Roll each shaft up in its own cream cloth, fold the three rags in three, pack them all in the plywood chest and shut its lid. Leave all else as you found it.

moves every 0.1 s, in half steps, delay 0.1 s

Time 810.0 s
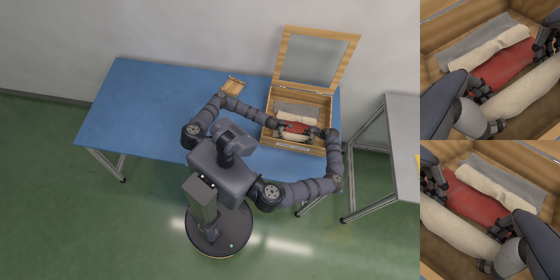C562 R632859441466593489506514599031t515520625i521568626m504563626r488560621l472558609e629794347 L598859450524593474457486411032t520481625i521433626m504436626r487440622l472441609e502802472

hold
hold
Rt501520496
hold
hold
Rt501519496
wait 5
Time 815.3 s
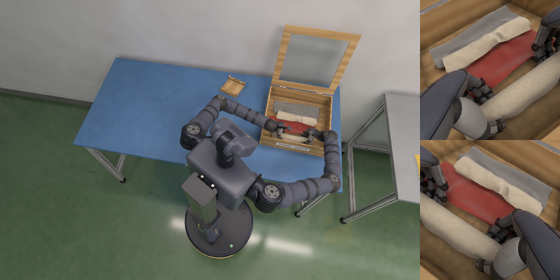C562 R632865441466593489506513599031t516520625i521568626m504563626r488559621l472558609e628798349 L598865450524594474457487411032t519482625i521433626m504436626r487441621l472441609e502805471

hold
R500500500500500500500 L500500500
hold
hold
hold
R500498500 L500498500
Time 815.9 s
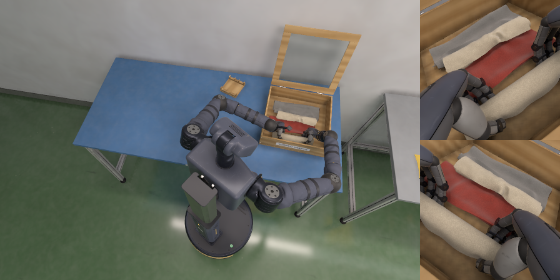C562 R632865441466594489506513599031t516520625i521568626m504563626r487559621l472558609e628798348 L598865450524593474457487411032t519481625i521433626m504436626r487440622l472441609e502805471

hold
hold
hold
hold
R500502500t499517497i500490498m500497499r500501500l500502501 L500502500t497479495i499512497m500505498r501500500l500498500
R500504497t499507499i500499499m500505500r500506500l499511501 Lt497489498i500501499m500496500r500491500l499489501
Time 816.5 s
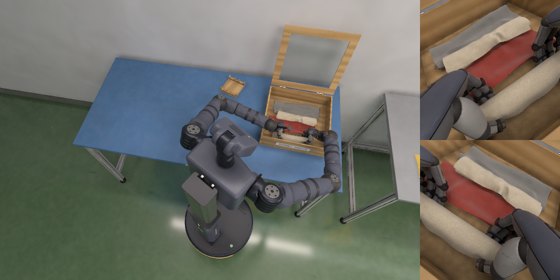C562 R633865441466593489506513599031t517520625i521568626m504563626r487559621l472559609e628798348 L598865450524593474457487411032t519482625i521433626m504436626r487441621l472441609e502805471

R500504497t499496499i500510499m500514499r499518501l500520500 Lt496502500i500490500m500486500r500485501l499484501
Rt498492499i500513499r500516501l500517500 L500502500t496506500i500486500m500485500r500480500l500483500
Rt498490499i500512499m501513500r500516501l500513499 Lt497509500i500488499m500486500r500482500l501485499
Rt499494500i500506500m501509500r501513501l501508499 Lt499506500i500493499m500493500r500485500l501490499
Rt500498500i500501500m500505500r500515501 L500506503i500498500r500487500
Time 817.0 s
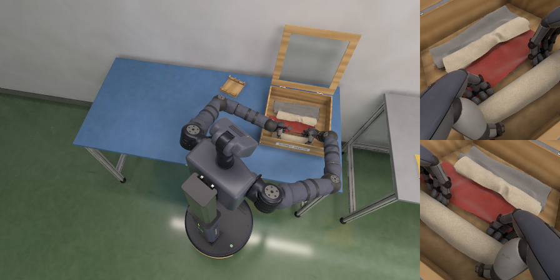C562 R633865441467594490506513599054t515512624i521582625m504579625r488573621l472581609e628798348 L598865449525593474457487411054t515488625i521418625m504419626r488422621l472418610e502805471

Rm500503500r500517500 Li500501500r500489500
Rr499517500l500501500 Lt500499500i500501500r499490501
Rr499515500
Rm500499500 Lm500501500
Rr498508501
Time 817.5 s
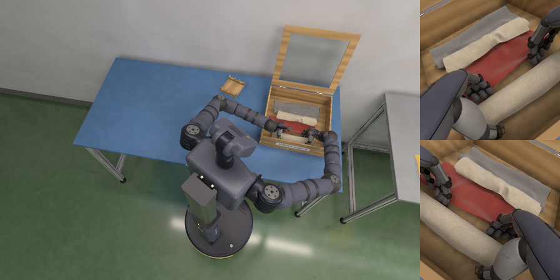C562 R632864441467594490506512599055t515512624i521582625m504581625r488587620l473584609e628798348 L598865449525594475457487411054t515487625i521419625m504419626r488416621l473416609e502805471

Rr498506501 Lr498495501
Rr498504502
Lr498496502
Rr498503502
Rr498502501 Lr498496502
Rr498502501 L500510503497498500500r499496501
Rr498501501 Lr498497501
Rr498501501
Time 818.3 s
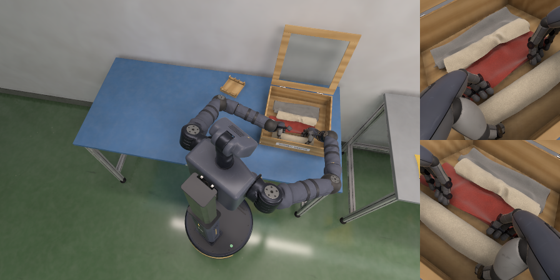C562 R632864441467594491506512599055t515512624i521582625m504581625r487585622l473584609e629797348 L598864449525593475458487410054t515487625i521419625m504419626r488417622l473416609e502805471

R501508498r498501501 L500508503
R500502497r498500501 L499500502r499497500
R501496496 L497494500r499497500
R501492496r499498500 L500490500
R500486497 L500486497r500502499
R498482499r502498499 L498482496r501503499
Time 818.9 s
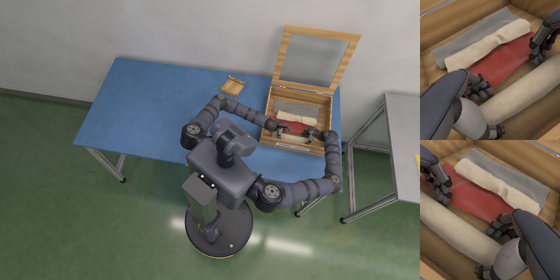C562 R633863440466594489506513599055t515512624i521582625m504581625r486584623l473584609e629796347 L598863449525593474458486410054t515487625i521419625m504419626r486414622l473416609e502805471

R498482499r502498499 L498482499r501503499
R498482499 L500482500r501502500
R500478500 L500480500
R502474501 L500476500
R500470503 L500470503
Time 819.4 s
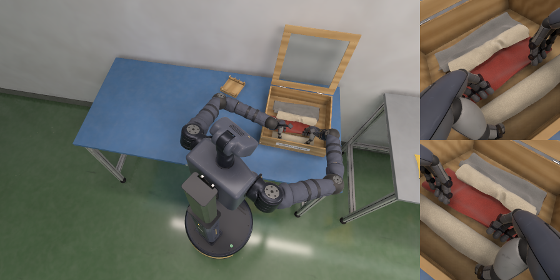C562 R632857440466593489506513599055t515512624i521582625m504581625r488582622l473584609e630794346 L598857449525593474458486410054t515487625i521419625m504419626r488418622l473416609e502802472

R499464504 L501462506e501474508
R502458507 L502458507
R504454508 L502454507
R502462507e502476507 L501462506
R499480504 L499480504
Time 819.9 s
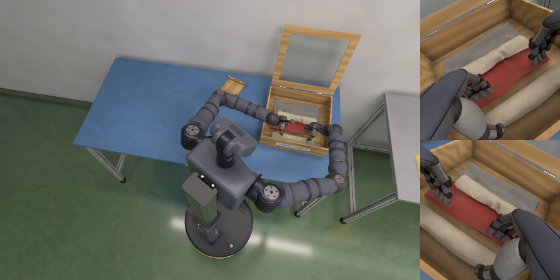C562 R633846442466594489506513599055t515512624i521582625m504581625r488582622l473584609e631789347 L599847450525593474458486410054t515487625i521419625m504419626r488418622l473416609e502796474

hold
hold
hold
hold
hold
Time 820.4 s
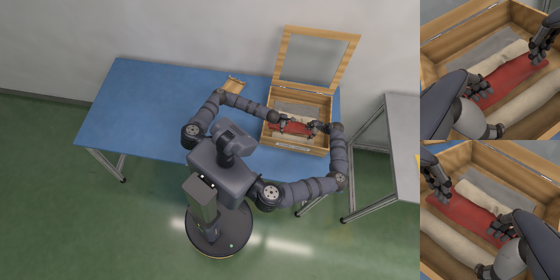C562 R633845442466593489506513599055t515512624i521582625m504581625r488582622l473584609e631788347 L598845451525593474458486410054t515487625i521419625m504419626r488418622l473416609e502796474

L500502500
hold
hold
hold
R501476498t500509500i500492500m500492500r500492500l500491500 L489466504
R504452498t500512500i500488500m500488500r500488500l500488500 L477434507
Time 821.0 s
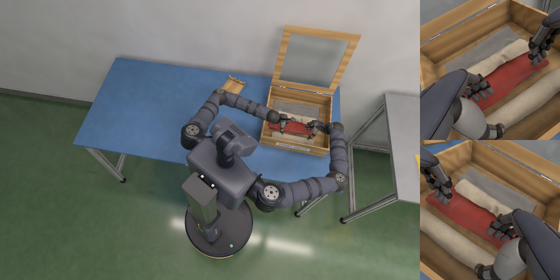C562 R633844442466593489506514599052t515513624i521580625m504580625r488580622l473582609e631787347 L598843451525593474458486410054t515487625i521419625m504419626r488418622l473416609e501795475

R502442491t500512500i500488500m500489500r500488500l500488500 L460428512507504501500
R497444485500502500500t500510500i500495500r500495500l500495500 L446440517512508501500e458456525
R496448482504510498500t500502500i500495500m500496500r500495500l500495500 L436452521515510504500e446458527
R497452478507518498500t500503500i500496500m500496500 L432464523516512505500
R492456471508520496500t500501500i500498500m499500500 L429470523516512505500
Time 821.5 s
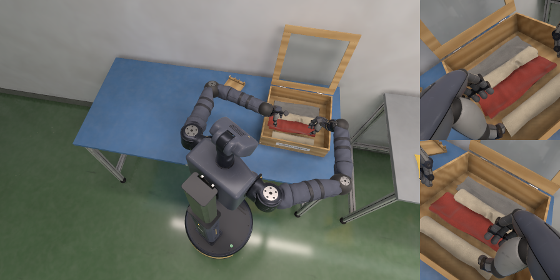C562 R633829438467594494513511599026t515526624i521567626m504567625r488567622l472569609e633781339 L583828456522596482451495413054t515487625i521419625m504419626r488418622l473416609e489785481

R489458469508520496500t500508499i500496499m500499500 L426470524518512504500
R487460467507522498500t500502499i500498499 L426470524516512502500
R487462467507522498500t501507498i500495499m500497500e500476442 L428470525515512504500
R487462467508520496500t500500501i500500501m499500500e497476445 L426474526516510505500
R486464466508520496500t500505499i500498500m500499500e495478448 L425478525516510505500
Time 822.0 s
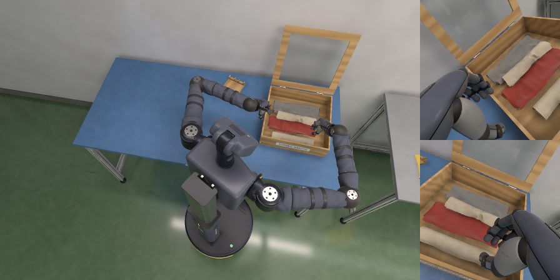C562 R630818430470595508533502594017t516532623i521563625m504565625r488566622l472568609e634774323 L562820463517598496442507419054t515487625i521419625m504419626r488418622l473416609e468779484

R485464468506520499500t499496501i500503500e494486455 L425482525512508504500e417482499
R483462469502522501500i500502500 L424482527510506503500
R482466471500522503500t500495501 L422486525510504503500
R482468471500522503500 L422490525510504503500
R482466471500522503500 L422490528509504505500
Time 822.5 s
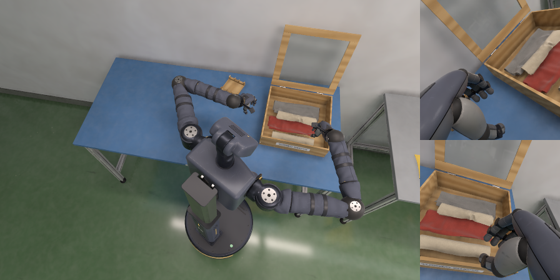C562 R626809422472595517552500586022t515529624i521565625m504565625r488566622l472568609e632771312 L541816470514599506438514423054t515487625i521419625m504419626r488418622l473416609e444777481

R481466470500522503500 L424490527509504505500
R481466470500522503500 L424488527509504505500
R481468472502520501500 L428488525508504503500
R488480483500512500500 L455494516504502501500
hold
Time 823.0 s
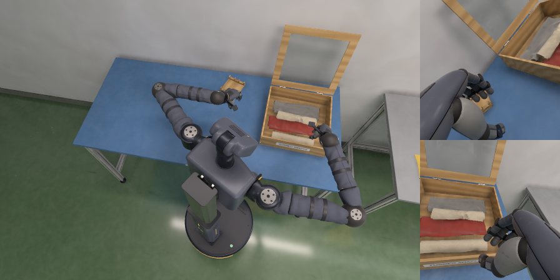C562 R621800414475594523567499575022t515528624i521565625m504565625r488566622l472568609e631769306 L522813476512598513435518426054t515487625i521419625m504419626r488418622l473416609e421777470

L502502501
hold
hold
L498498499
R496498499
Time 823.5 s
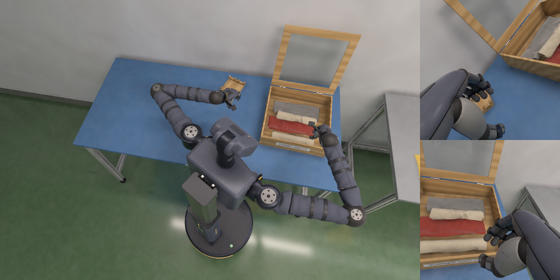C562 R622800414475594522567500575022t515528624i521565625m504565625r488566622l472568609e631768306 L522813476512598513435517426054t515487625i521419625m504419626r488418622l473416609e421777470

R497498500 L499498502
hold
L500498500
hold
hold
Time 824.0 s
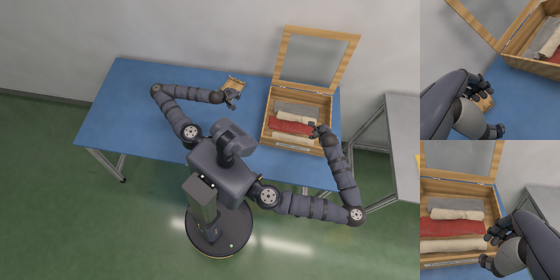C562 R621800415475594522566500575022t515528624i521565625m504565625r488566622l472568609e631768306 L522813476512598513435517426054t515487625i521419625m504419626r488418622l473416609e421777470

R500498500 L500498500
R500490500e500486500 L500490500e500486500
R500478500e500474500 L500480500e500474500
R500468500e498464499 L498470499e500464500
R498462499e500464500 L498460499e500464500
R500450500e500458500 L500448500e502460501
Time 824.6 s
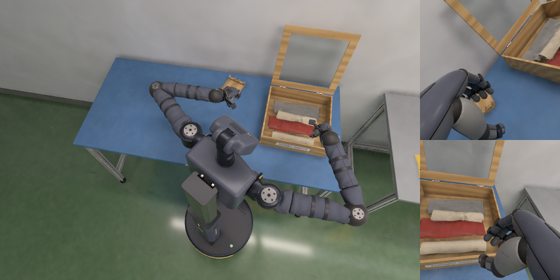C562 R621796415475594522566500575022t515528624i521565625m504565625r488566622l472568609e631763306 L522809476512598513435517426054t515487625i521419625m504419626r488418622l473416609e421772470

R500452500e500456500 L500452500e502456501
R500456500e500458500 L500456500e502458501
R500458500e500460500 L500458500e500458500
R500462500e500462500 L500462500e500460500
R500464500e500462500 L500464500e500464500
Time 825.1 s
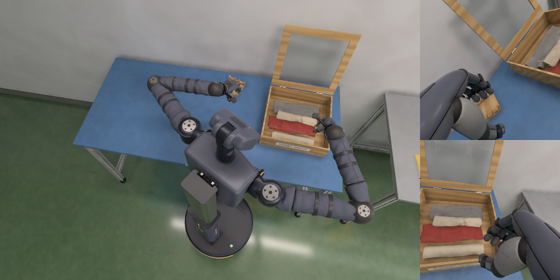C562 R621782415475594522566500575022t515528624i521565625m504565625r488566622l472568609e631750306 L522794476512598513435517426054t515487625i521419625m504419626r488418622l473416609e421758470

R500464500e500464500 L500466500e500464500
R500464500e500464500 L500464500e500464500
R500464500e500464500 L500464500e500464500
R498464499e500464500 L498464499e500464500
R498462499e500462500 L498462499e500462500
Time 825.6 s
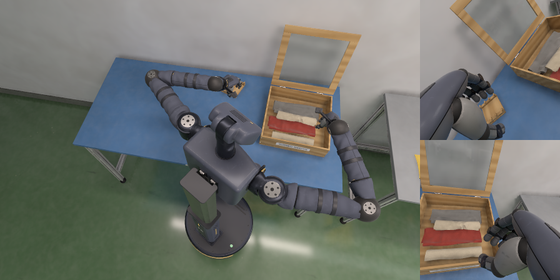C562 R621772415475594522566500575022t515528624i521565625m504565625r488566622l472568609e631740306 L522785476512598513435517426054t515487625i521419625m504419626r488418622l473416609e421748470

R500460500e500460500 L500460500e502460501
R500460500e500460500 L500460500e502460501
R500458500e500458500 L500458500e502458501
R500456500e500456500 L500456500e500456500
R500456500e500456500 L500456500e500456500
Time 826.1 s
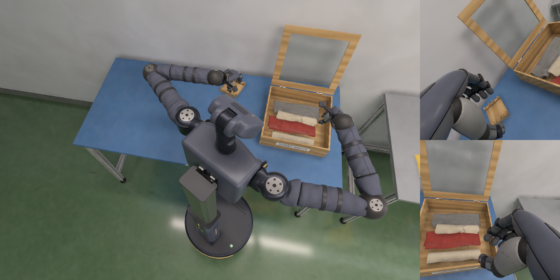C562 R621762415475594522566500575022t515528624i521565625m504565625r488566622l472568609e631731306 L522775476512598513435517426054t515487625i521419625m504419626r488418622l473416609e421739470

R500458500e500458500 L500456500e500456500
R500462500e500460500 L500460500e500458500
R500470500e500462497 L500470500e500462500
R500480500e500472497 L500482500e500472500
R500490500 L500492500
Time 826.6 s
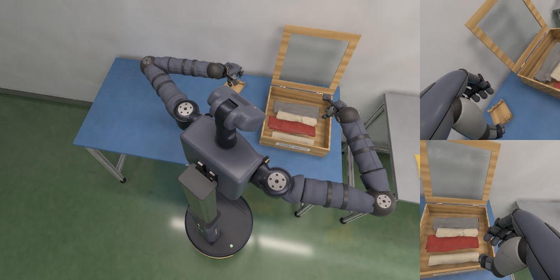C562 R621751415475594522566500575022t515528624i521565625m504565625r488566622l472568609e631719306 L522764476512598513435517426054t515487625i521419625m504419626r488418622l473416609e421728470

hold
hold
R500498500
hold
hold
B501500493
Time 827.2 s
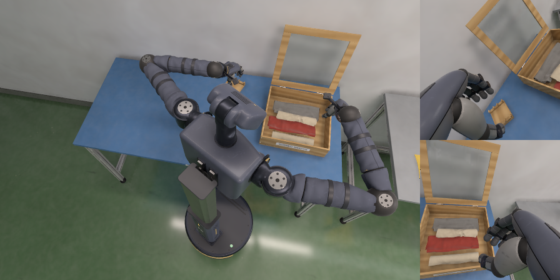C562 R621750415475594522566500575022t515528624i521565625m504565625r488566622l472568609e631718306 L522763476512598513435517426054t515487625i521419625m504419626r488418622l473416609e421726470

B502500480
R501500498 B504500464
R505500496 L505498496 B505500451
L506498495502502501500 B506500440
R504500495 L505498496 B507500433
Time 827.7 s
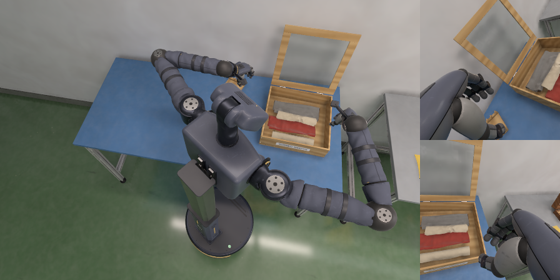C562 R631750398478594526577500564022t515528624i521565625m504565625r488566622l472568609e624718289 L542763473514598511424518437054t515487625i521419625m504419626r488418622l473416609e440726481

R501500496 B507499430
L500500500 B507499430
B507499433
B506500440
B505500451
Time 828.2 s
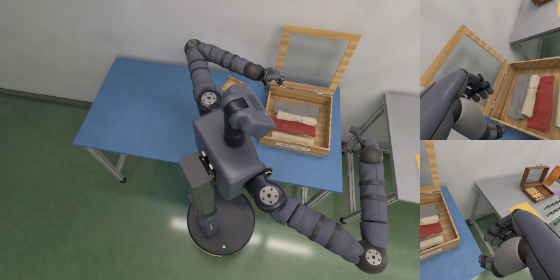C562 R641750364485594531590500543022t515528624i521565625m504565625r488566622l472568609e607718261 L574763460516598508411518459054t515487625i521419625m504419626r488418622l473416609e479726494

L497500500 B504500464
R498498503 B503500478
L495500504 B503500492
R498498506 B512500499
B528500501
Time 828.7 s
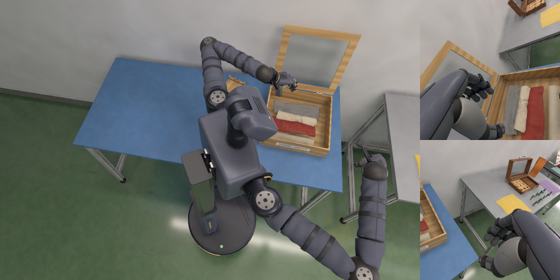C562 R643750355488594532593500536022t515528624i521565625m504565625r488566622l472568609e603718255 L584762455517598507408518466054t515487625i521419625m504419626r488418622l473416609e492726496

B541500501
R521510506 L521506506 B546500501
B542500500
B531500500
B515500500
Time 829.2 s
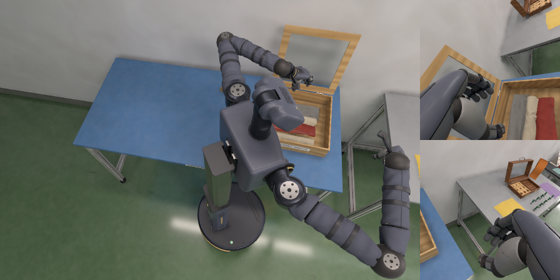C562 R668752364487594531593501536022t515528624i521565625m504565625r488566622l472568609e623718262 L608764465515599506408516465054t515487625i521419625m504419626r488418622l473416609e511726504

B504500505
B500500513
B501500523
L494498501500498500500 B502500533
R519508512 B504500542
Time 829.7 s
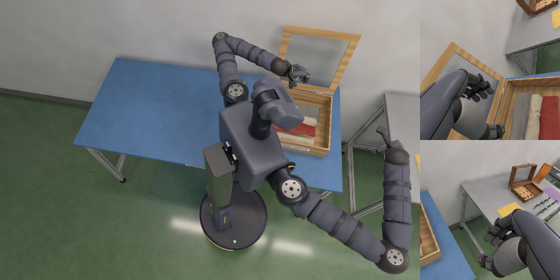C562 R662749369487594531591499540022t515528624i521565625m504565625r488566622l472568609e627718266 L598761466517598508410519461054t515487625i521419625m504419626r488418622l473416609e507726504

B506500550
L511506509 B507500557
R493498499 B507500564
R481492495 B506500570
B507501575
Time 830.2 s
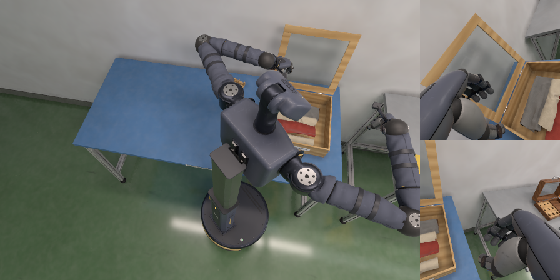C562 R665751402480594527581501559022t515528624i521565625m504565625r488566622l472568609e648718290 L581763483513599510420517442054t515487625i521419625m504419626r488418622l473416609e483726499

B508501578
L508502503 B508501579
B508501579
R502500501 L500500500 B508501579
B508501577
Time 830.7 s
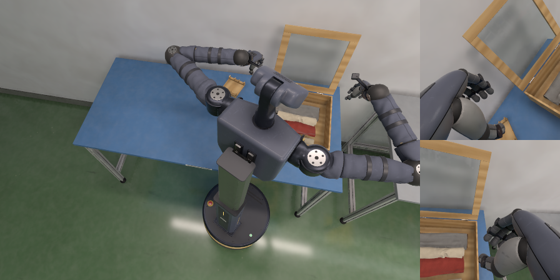C562 R649751447472594519557500582022t515528624i521565625m504565625r488566622l472568609e670718340 L543763497509599514443517419054t515487625i521419625m504419626r488418622l473416609e442726478

B508501575
B507501570
B506501565
B506500558
R502500497 B506500551
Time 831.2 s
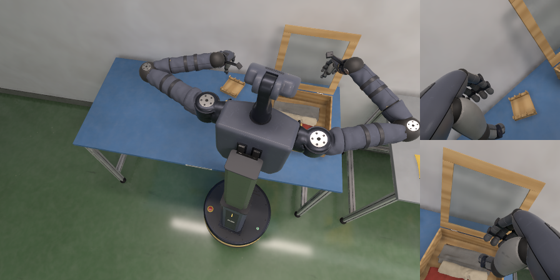C562 R626750478468594511534500594022t515528624i521565625m504565625r488566622l472568609e675718380 L510763498506598516466517408054t515487625i521419625m504419626r488418622l473416609e419726454

B505500543
R500498497 B503500534
L501500498 B502500525
L504498498 B501500515
R505500496 L506498499
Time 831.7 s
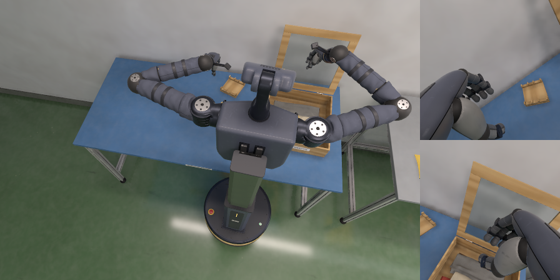C562 R613750489467594508523500597022t515528624i521565625m504565625r488566622l472568609e673718398 L496763496504598517477517404054t515487625i521419625m504419626r488418622l473416609e411726442

hold
hold
hold
hold
R500498503
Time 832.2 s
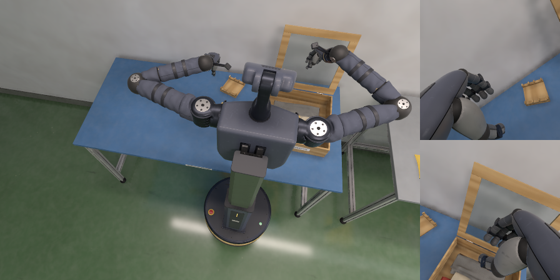C562 R613750489467594508523500597022t515528624i521565625m504565625r488566622l472568609e673718398 L497763496504598517477517404054t515487625i521419625m504419626r488418622l473416609e411726442

R514486521 L501502506
R526474541500500503500 L504504511
R532470550 L505506514
R534470551500500503500 L505506514
R532470550 L503504515
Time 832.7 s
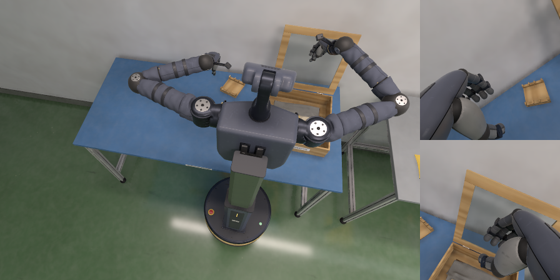C562 R620744499465593507523501597022t515528624i521565625m504565625r488566622l472568609e672717403 L498764498504598517477517404054t515487625i521419625m504419626r488418622l473416609e412726444

R532470547502502501500 L503504512
R532472547503502502500 L504504511
R533476549e487488530 L503504512
R536482551500500503500e484486533 L503504512
R538486552502502504500 L505506514
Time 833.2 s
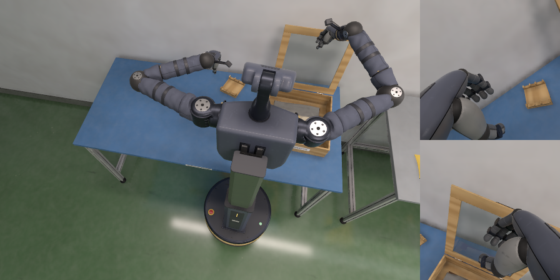C562 R629737513463593508523501597022t515528624i521565625m504565625r488566622l472568609e668714412 L498765502504598517477517404054t515487625i521419625m504419626r488418622l473416609e413727446

R538490555502502504500 L505506514
R539494554 L503504512
R538496552502500501500 L503504512
R538494552503502502500 L503504512
R537496554502502504500 L503504512
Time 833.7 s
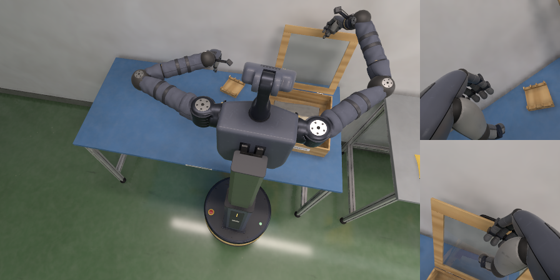C562 R639735528460591510524500597022t515528624i521565625m504565625r488566622l472568609e662714423 L499766506504598517477517404054t515487625i521419625m504419626r488418622l473416609e415727448

R535500555 L503504512
R531502557502502501500 L505504514
R528504555 L503504512
R521504544 L503504510
R514504531 L501502506
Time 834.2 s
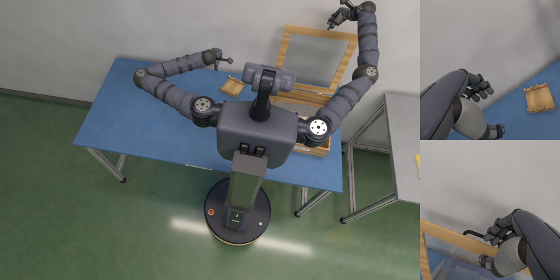C562 R646736541459591510525501597022t515528624i521565625m504565625r488566622l472568609e651714435 L500767509504599517477517404054t515487625i521419625m504419626r488418622l473416609e416728450

R512502524 L500502503
R512500524 L502500504
R508500522 L502500504
R503504512 L500502503
hold
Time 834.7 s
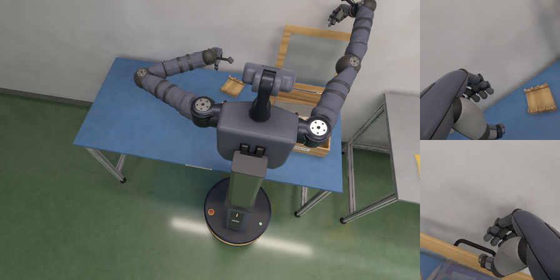C562 R648736548459591510525500597022t515528624i521565625m504565625r488566622l472568609e635711448 L500768510504598517477517404054t515487625i521419625m504419626r488418622l473416609e416728451

hold
hold
hold
hold
hold
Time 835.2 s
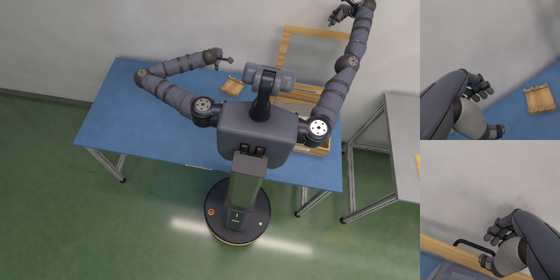C562 R649737548459591511525500597022t515528624i521565625m504565625r488566622l472568609e635711448 L501768510504598517477517404054t515487625i521419625m504419626r488418622l473416609e416728451

L499502502
hold
hold
hold
L522498514493502487500t500499500i500501500m500501500r500505500l500505500
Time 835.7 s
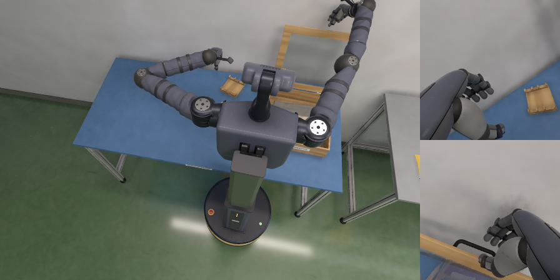C562 R649737548459591511525500597022t515528624i521565625m504565625r488566622l472568609e635711448 L501768510504598517477517404054t515487625i521419625m504419626r488418622l473416609e416728451

L542498530486502476500t501494500i500503500m500502500
R500500503 L549498538484502472500t500497500m500504500r500503500l500502500
L552500538484502472500t500496500i500503500m500502500r500501500l500501500
L551500535485502473500t500489498i500507499m500505499
L548498532486502472500t500497500i500502500m500501500e523502526
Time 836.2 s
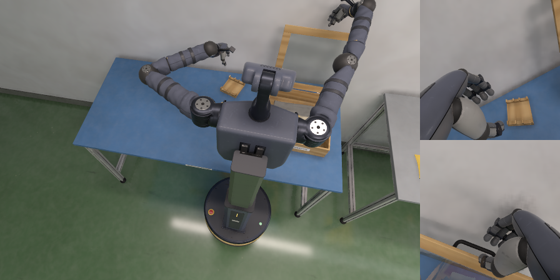C562 R649737548459591510525500597022t515528624i521565625m504565625r488566622l472568609e633711448 L514768519528596503478509403043t515481624i521423625m504423625r488423622l473421609e422730459

L548498532485502471500t500501500m500501500
L550498534484502472500
L550500534485502473500
L549500535486502472500t500502500
L550502534484502472500t500501500
